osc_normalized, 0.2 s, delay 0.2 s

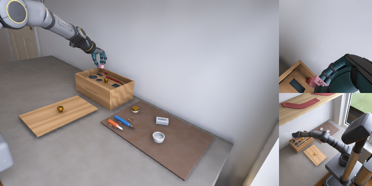R 696 228 156, 20 5 -98, 98 3 20, 12, tips 13 26 105, 18 49 106, 4 51 105. Base. Camera 126 -512 472, 70 55 -46, 65 -76 9

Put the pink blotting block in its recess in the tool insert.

[0.002, 0.008, -0.011, 0.000, 0.000, 0.000, 1.00, 0.000, 0.000, 0.000, 0.000, 0.000, 0.000, 0.000, 0.000, 0.000, 0.000, 0.000, 0.000]
